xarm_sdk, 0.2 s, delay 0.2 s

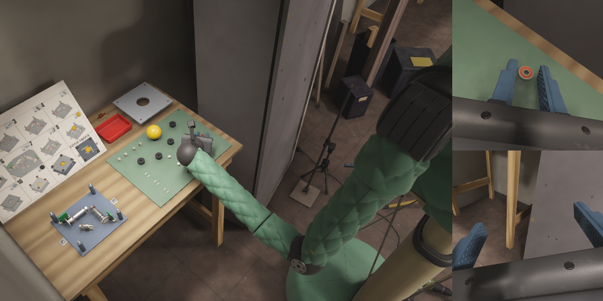R 243 -120 693, 80 58 -14, 59 -73 34, 110. L 717 272 881, 49 -71 -50, -82 -57 0, 26. Base. Camera -17 894 1983, 44 -45 -78, -69 -72 3
right.set_servo_cartesian([243.0, -120.3, 692.9, 112.8, -68.2, 104.8])
right.set_gripper_position(850)
left.set_servo_cartesian([717.1, 272.0, 880.7, 179.6, -59.8, -54.9])
left.set_gripper_position(204)
base.move(0.0, 0.0, 0.0)

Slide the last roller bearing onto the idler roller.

right.set_servo_cartesian([242.9, -120.2, 692.9, 112.9, -68.2, 104.7])
left.set_servo_cartesian([717.8, 272.2, 880.3, 179.7, -59.7, -54.9])
left.set_gripper_position(4)
